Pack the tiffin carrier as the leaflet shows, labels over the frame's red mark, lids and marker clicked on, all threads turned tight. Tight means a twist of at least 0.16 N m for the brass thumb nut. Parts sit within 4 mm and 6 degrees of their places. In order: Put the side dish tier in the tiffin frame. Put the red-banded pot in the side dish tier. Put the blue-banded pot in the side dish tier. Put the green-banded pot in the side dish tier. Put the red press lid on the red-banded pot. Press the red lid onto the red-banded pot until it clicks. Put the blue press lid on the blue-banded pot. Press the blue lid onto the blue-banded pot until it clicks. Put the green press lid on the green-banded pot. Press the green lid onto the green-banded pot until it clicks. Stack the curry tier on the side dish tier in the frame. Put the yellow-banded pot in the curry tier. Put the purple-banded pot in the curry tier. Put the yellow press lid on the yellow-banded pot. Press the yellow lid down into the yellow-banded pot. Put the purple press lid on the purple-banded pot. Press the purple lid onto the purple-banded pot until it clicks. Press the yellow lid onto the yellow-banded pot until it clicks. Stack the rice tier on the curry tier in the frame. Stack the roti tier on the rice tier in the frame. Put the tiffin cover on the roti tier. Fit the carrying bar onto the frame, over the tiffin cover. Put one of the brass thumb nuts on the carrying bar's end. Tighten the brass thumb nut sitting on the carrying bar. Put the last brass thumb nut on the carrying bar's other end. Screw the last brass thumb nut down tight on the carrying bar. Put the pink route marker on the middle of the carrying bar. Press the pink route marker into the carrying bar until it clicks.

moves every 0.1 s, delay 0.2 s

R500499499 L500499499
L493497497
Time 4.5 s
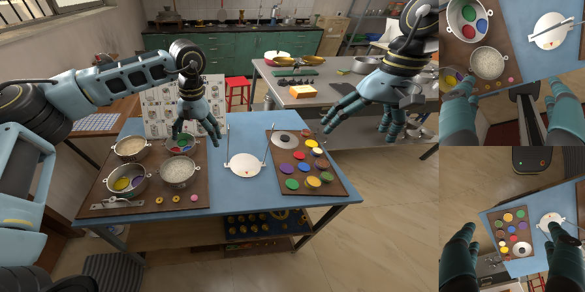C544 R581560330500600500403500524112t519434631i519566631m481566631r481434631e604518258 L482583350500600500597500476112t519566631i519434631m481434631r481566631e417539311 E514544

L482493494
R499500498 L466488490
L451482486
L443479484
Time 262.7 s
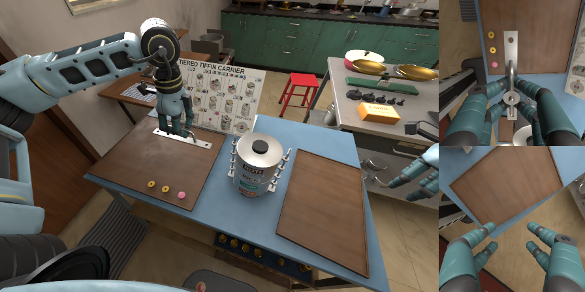C548 R610586300500600500585500552048t519468631i519532631m481533631r481468631e625543225 L472580338499600500538500593000t519503630i519495631m481496631r481504631e406538308 E516548

L573486495
L574492494500501499500
R499499499 L574495494
L567498494
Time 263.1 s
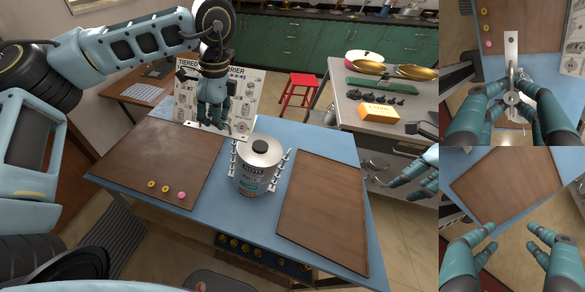C548 R610585299500600500585500552048t519468631i519532631m481533631r481468631e625543225 L500570336499600500539501592000t519503630i519495631m481496631r481504631e428531316 E516548

L557502495
L539510497
L522517499
L508515500
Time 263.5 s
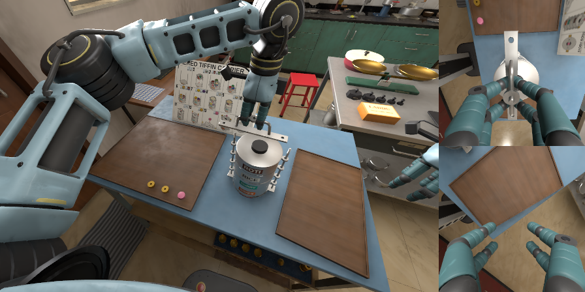C548 R610585299500600500585500552048t519468631i519532631m481533631r481468631e625543225 L524569334499600499539501592000t519503630i519495631m481496631r481504631e451529316 E516548

L501508500501501499500
hold
hold
hold
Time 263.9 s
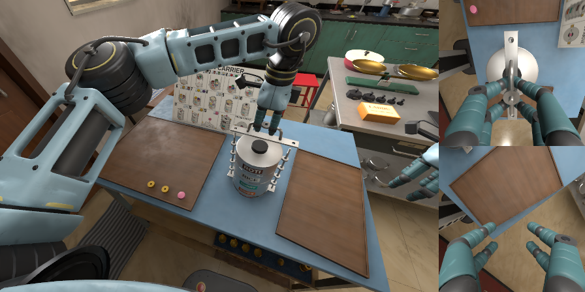C548 R610585299500600500585500552048t519468631i519532631m481533631r481468631e625543225 L530574334499600500540501592000t519503630i519495631m481496631r481504631e456531316 E516548

hold
hold
L497500500
hold
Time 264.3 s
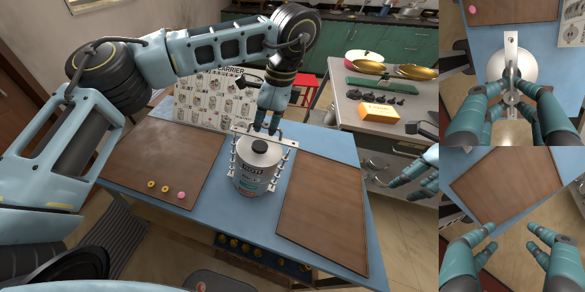C548 R610585299500600500585500552048t519468631i519532631m481533631r481468631e625543225 L530574334500600500540500592000t519503630i519495631m481496631r481504631e456531316 E516548

hold
hold
L499506500500501500500
L499512501500502500500
L499515501
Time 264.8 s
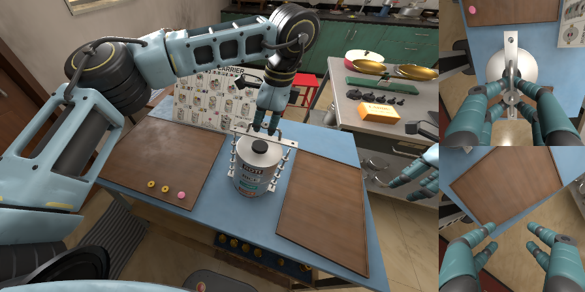C548 R610585299500600500585500552048t519468631i519532631m481533631r481468631e625543225 L530574334500600500540500592000t519503630i519495631m481496631r481504631e456531316 E516548

L499512500
L498507499
Li500514493
hold
